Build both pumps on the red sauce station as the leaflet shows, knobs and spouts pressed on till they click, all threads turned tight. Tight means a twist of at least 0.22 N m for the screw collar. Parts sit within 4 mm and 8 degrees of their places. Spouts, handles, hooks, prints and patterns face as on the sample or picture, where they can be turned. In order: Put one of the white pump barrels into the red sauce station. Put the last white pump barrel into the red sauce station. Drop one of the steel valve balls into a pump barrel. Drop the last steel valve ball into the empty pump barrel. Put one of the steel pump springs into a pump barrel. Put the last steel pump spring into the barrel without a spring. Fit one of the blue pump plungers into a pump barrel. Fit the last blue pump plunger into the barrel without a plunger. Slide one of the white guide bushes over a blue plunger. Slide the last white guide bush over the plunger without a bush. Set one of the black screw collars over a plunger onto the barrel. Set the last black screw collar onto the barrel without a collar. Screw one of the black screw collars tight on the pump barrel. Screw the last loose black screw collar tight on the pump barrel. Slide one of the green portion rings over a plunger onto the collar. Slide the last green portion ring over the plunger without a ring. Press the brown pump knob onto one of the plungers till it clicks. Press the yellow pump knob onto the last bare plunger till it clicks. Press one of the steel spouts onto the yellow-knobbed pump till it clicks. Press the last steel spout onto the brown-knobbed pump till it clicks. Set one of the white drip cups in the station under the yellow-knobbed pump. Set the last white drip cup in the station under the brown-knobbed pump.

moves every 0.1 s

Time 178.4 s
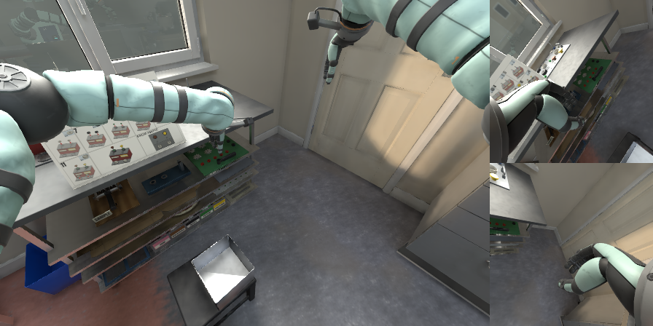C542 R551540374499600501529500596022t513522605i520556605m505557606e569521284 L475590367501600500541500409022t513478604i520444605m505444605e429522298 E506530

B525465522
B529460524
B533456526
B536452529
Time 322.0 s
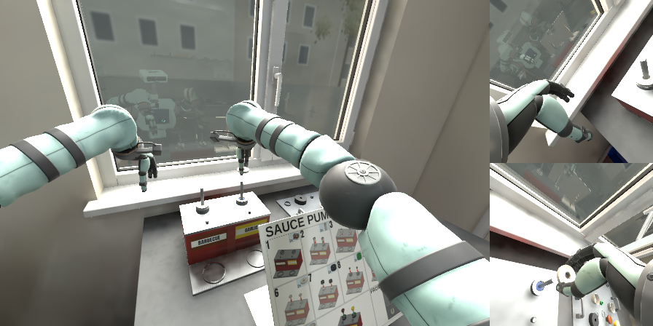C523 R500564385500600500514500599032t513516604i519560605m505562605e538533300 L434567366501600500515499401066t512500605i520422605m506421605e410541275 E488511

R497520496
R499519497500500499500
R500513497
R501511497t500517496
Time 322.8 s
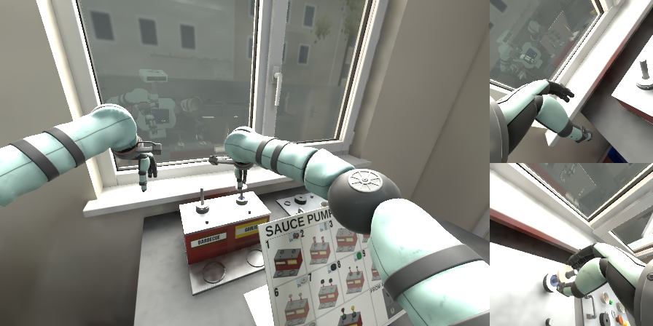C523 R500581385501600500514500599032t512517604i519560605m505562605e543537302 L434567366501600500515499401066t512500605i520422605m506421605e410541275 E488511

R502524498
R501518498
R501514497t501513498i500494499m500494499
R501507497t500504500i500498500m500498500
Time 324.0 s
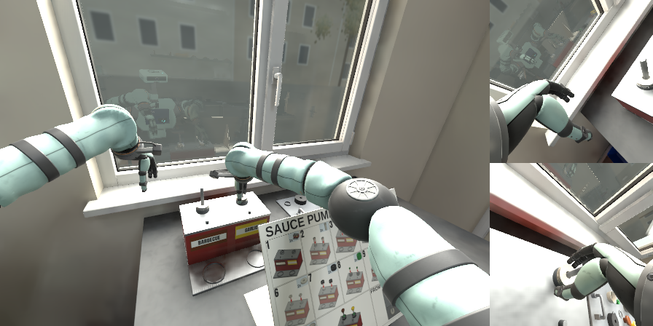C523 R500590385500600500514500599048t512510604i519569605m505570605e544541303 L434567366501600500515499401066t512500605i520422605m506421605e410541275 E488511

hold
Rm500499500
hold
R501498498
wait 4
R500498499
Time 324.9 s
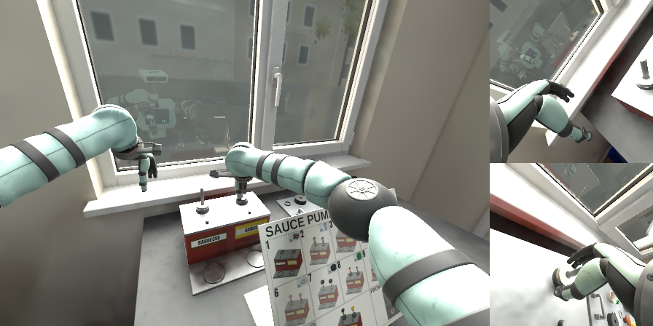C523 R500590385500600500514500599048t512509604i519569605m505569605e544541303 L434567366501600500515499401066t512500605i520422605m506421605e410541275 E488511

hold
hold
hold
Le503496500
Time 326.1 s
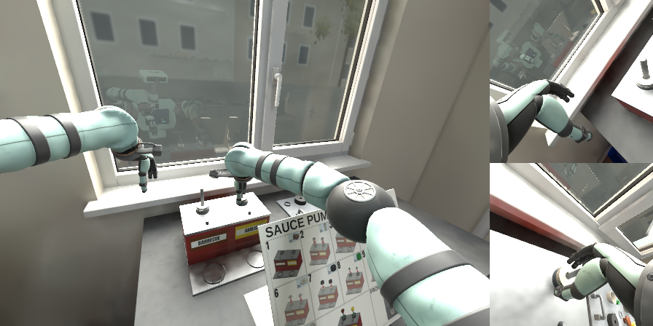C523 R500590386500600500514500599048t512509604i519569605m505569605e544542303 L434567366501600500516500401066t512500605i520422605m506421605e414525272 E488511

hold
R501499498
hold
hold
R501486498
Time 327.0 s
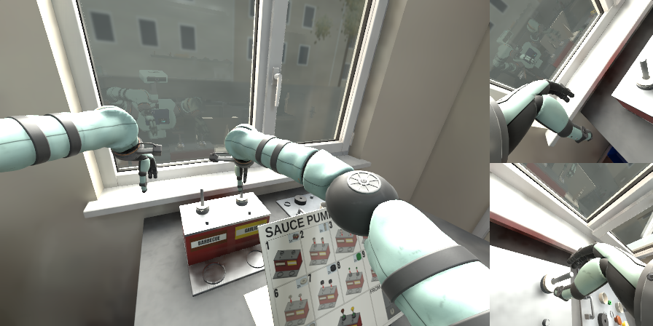C523 R500576386500600500514500599049t512509604i520570605m505569605e541537302 L434567366501600500515499401066t512500605i520422605m506421605e414525271 E488511

R496473489501498500500t500491500i500509500m500509500
R492483481500495500500
R488491472500492500500e516484497 Le503504502
R482496463500489500500
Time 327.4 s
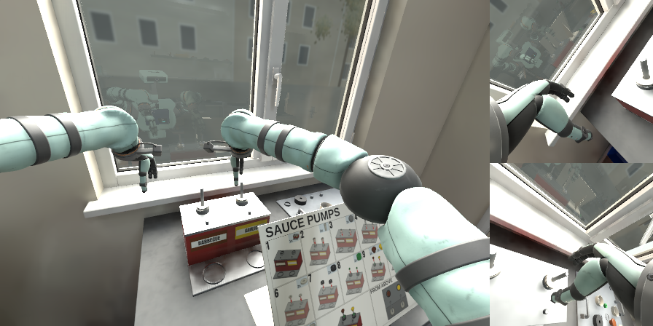C523 R496568378500600501507499600066t512501605i520578605m505578605e547529300 L434568366501600499515499401066t512500605i520422605m506421605e414525271 E488511

R478500457499488500500
R474506457499487501500
R471512460499486501500
R468518464499485500500
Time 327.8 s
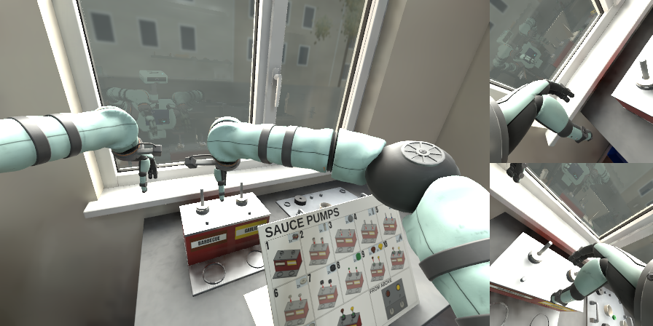C523 R486570363500600501490499599066t512500604i520579605m505578605e552525299 L434567366501600500515499401066t512500605i520422605m506421605e414525272 E488511

R466521468499485500500
R464524471499486501500
R464525474500487501500e480513503
R464526476500487501500 Le504501502
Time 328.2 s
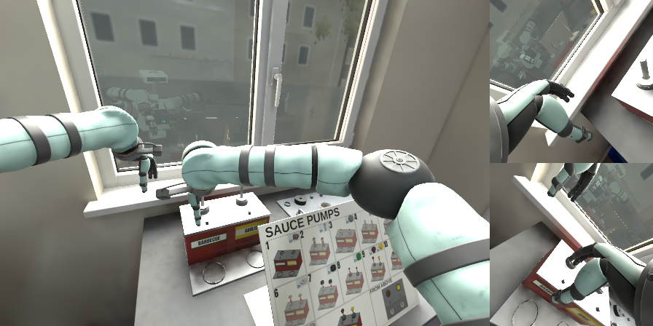C523 R470580350500600500469500595066t512500604i520579605m505578605e547529300 L434568366501600500515499401066t512500605i520422605m506421605e414525272 E488511

R464526478500488500500
R465527480500490500500
R466527482500491501500
R472521486500492501500
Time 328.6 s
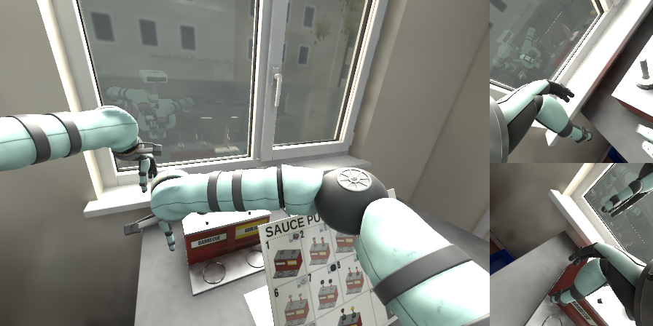C523 R452594340500600500452500588066t512500604i520579605m505578605e535537300 L434567366501600500515499401066t512500605i520422605m506421605e415524271 E488511

R481515490500495501500
R491507494500497501500
hold
hold
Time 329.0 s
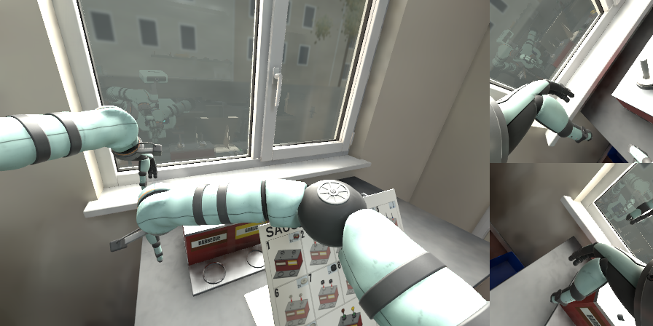C523 R447599338500600500447500585066t512500604i520579605m505578605e531541300 L434567366501600500515499401066t512500605i520422605m506421605e415524271 E488511

hold
hold
hold
hold
R501498500
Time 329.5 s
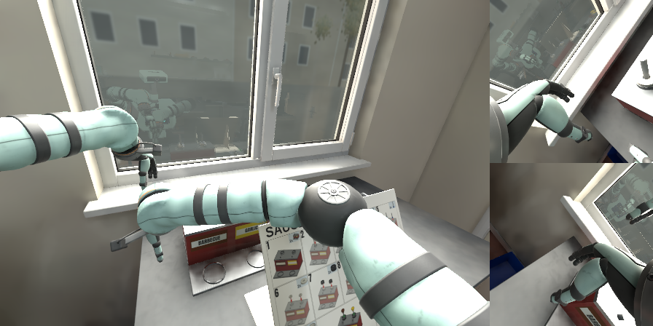C523 R447599338499600500447500585066t512500604i520579605m505578605e532541300 L434567366501600500515499401066t512500605i520422605m506421605e415524271 E488511

hold
hold
hold
B498500500
B491499499
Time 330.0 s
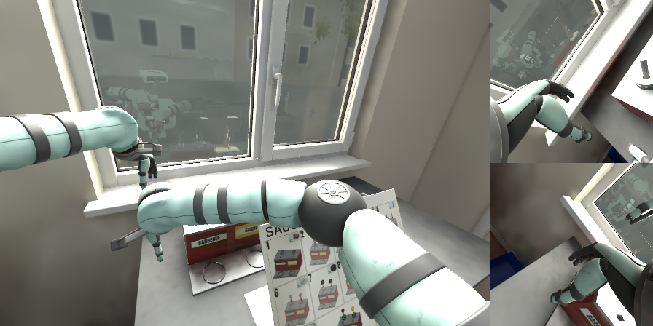C523 R447599338499600500447500585066t512500604i520579605m505578605e531541300 L434567366501600500515499401066t512500605i520422605m506421605e415524271 E488511

B480498498
B470497497
B461496497
B453495496
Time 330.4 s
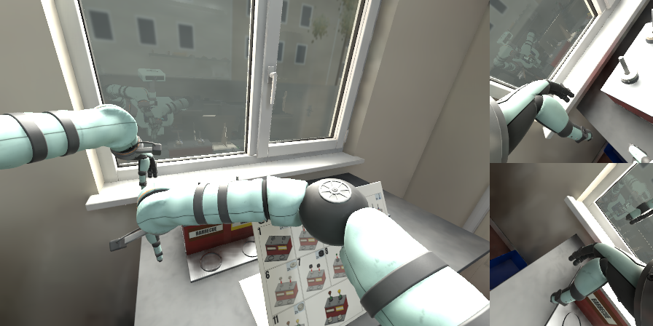C523 R447598337499600500447500585066t512500604i520579605m505578605e532540299 L434567365501600500515499401066t512500605i520422605m506421605e415523269 E488511

B446494495
B441494495
B437494495
B435494494
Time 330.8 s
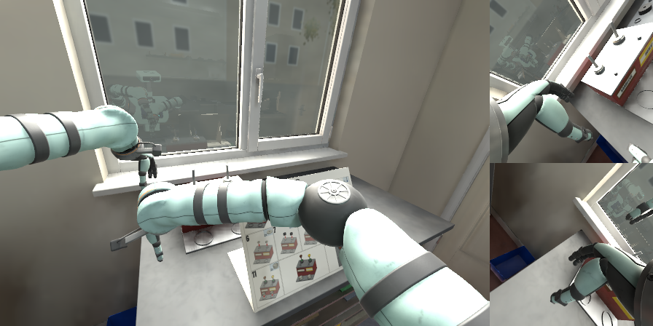C523 R447599338499600500447500585066t512500604i520579605m505578605e531540299 L434567366501600499515499401066t512500605i520422605m506421605e415524271 E488511

B434493494
B435493494
B437494494
B442494495
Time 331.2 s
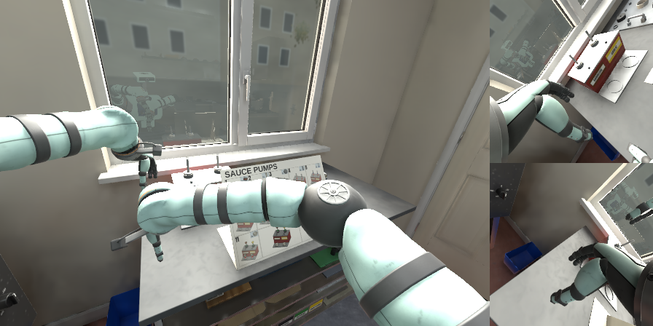C523 R447598338499600500447500585066t512500604i520579605m505578605e531541301 L434567366501600500515500401066t512500605i520422605m506421605e415524272 E488511

B447494496
B454495496
B462496496
B472497497
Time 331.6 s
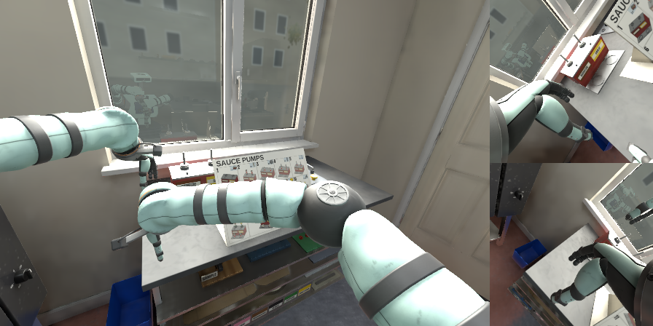C523 R447598339499600500447499585066t512500604i520579605m505578605e531541301 L434567367501600500515500401066t512500605i520422605m506421605e415525273 E488511

B482498499
B492499499
B498496496
B500488488
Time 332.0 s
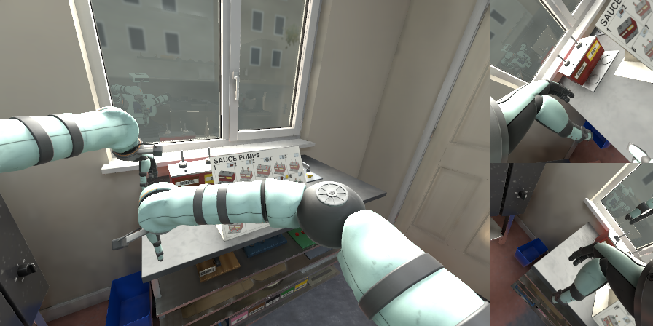C523 R447599339499600500447500585066t512500604i520579605m505578605e532541301 L434568367501600500515499401066t512500605i520422605m506421605e416525273 E488511

B500476479
B499465470
B498457461
B497449453
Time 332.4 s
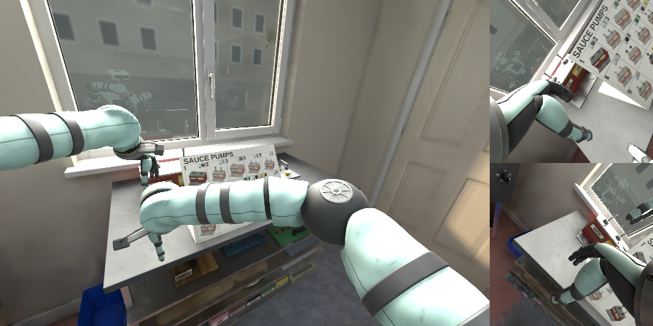C523 R448599338499600500447500585066t512500604i520579605m505578605e534540300 L435567366501600500515499401066t512500605i520422605m506421605e417524272 E488511

B496443448
B496438445
B496436442
B495435441
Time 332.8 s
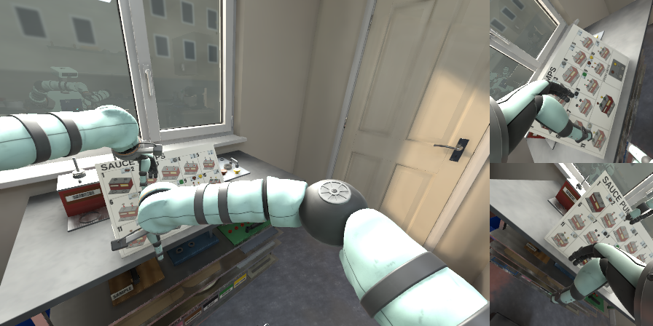C523 R447599338499600500447500585066t512500604i520579605m505578605e538540300 L434567366501600499515499401066t512500605i520422605m506421605e421524274 E488511

B495436442
B496438444
B496443448
B496449454
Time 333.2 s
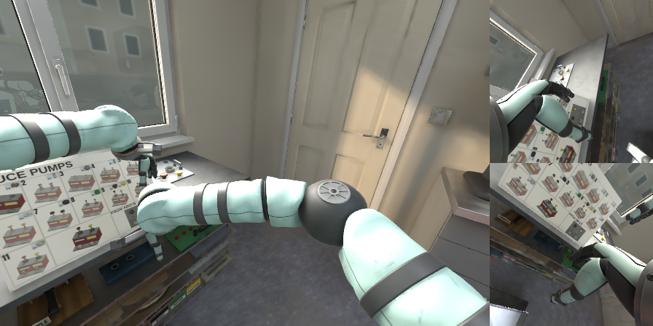C523 R446598338499600500447500585066t512500604i520579605m505578605e530540299 L434567366500600499515499401066t512500605i520422605m506421605e414524271 E488511

R498499498 B498457461
B499466469
B499476478
B499487488
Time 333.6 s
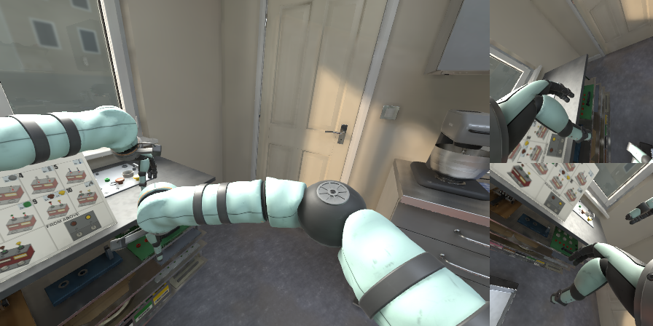C523 R446598338499600500447500585066t512500604i520579605m505578605e529541299 L433567366500600499515499401066t512500605i520422605m506421605e413524271 E488511

hold
hold
hold
hold
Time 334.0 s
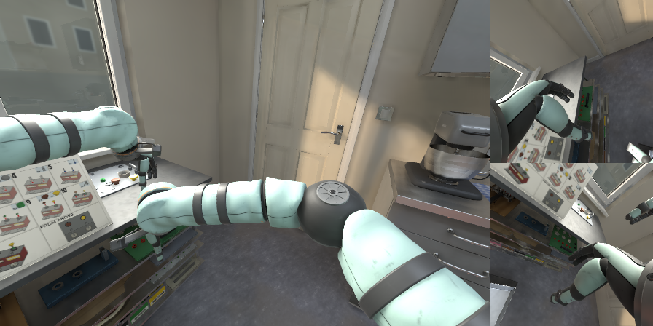C523 R447599338500600500447500585066t512500604i520579605m505578605e532541300 L434568366501600500515499401066t512500605i520422605m506421605e416524272 E488511

hold
hold
hold
hold
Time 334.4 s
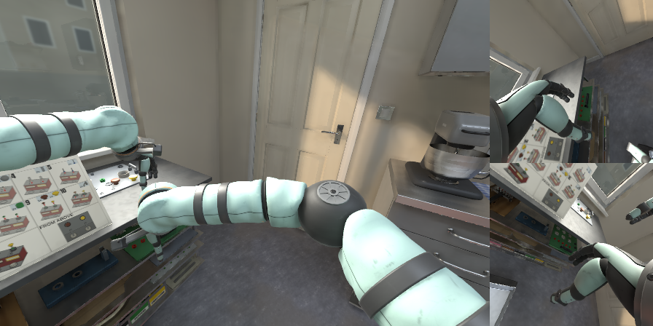C523 R447599338499600500447500585066t512500604i520579605m505578605e531541300 L434567366501600500515499401066t512500605i520422605m506421605e415524271 E488511

hold
B503497500
B510490500
B517482500
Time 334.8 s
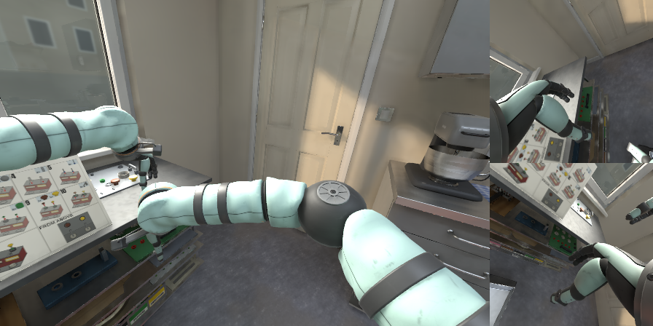C523 R447598339500600500447500585066t512500604i520579605m505578605e533541302 L434567367501600500515500401066t512500605i520422605m506421605e416525273 E488511

B524475500
B530469500
B536464500
B540459500
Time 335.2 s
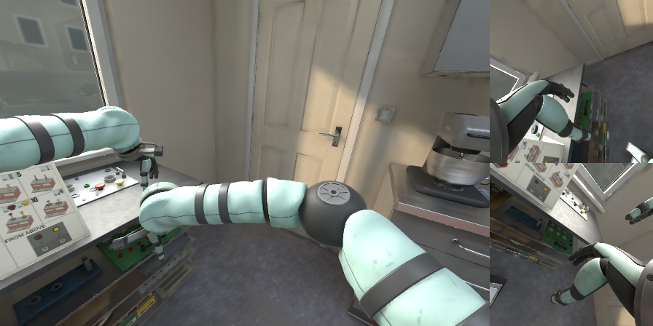C523 R447599339499600500447500585066t512500604i520579605m505578605e532541301 L434568367501600500515499401066t512500605i520422605m506421605e416525272 E488511

B543456500
B545453500
B546452500
B546453500
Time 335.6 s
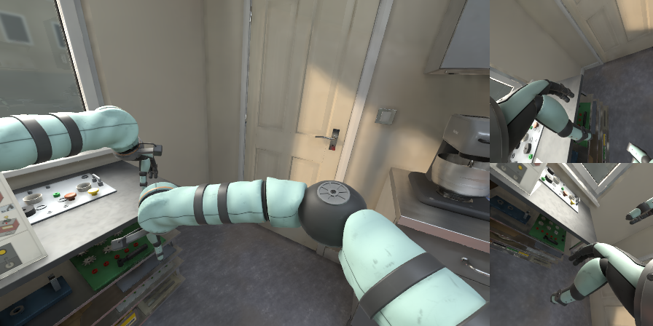C523 R447599338499600500447500585066t512500604i520579605m505578605e531541300 L434568366501600500515499401066t512500605i520422605m506421605e415524272 E488511

B545454500
B542457500
B538461500
B533466500
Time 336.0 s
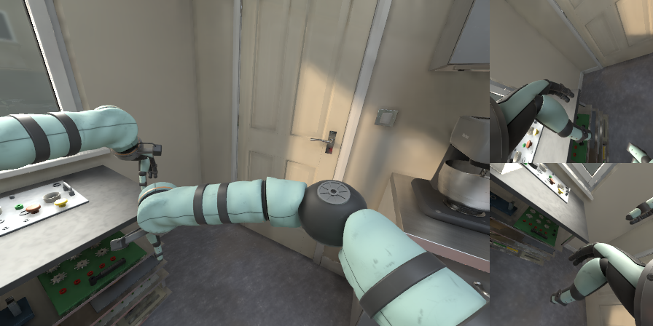C523 R447599338499600500447500585066t512500604i520579605m505578605e531540299 L434567366501600499515499401066t512500605i520422605m506421605e414524270 E488511

B527472500
B521479500
B514486500
B507493500
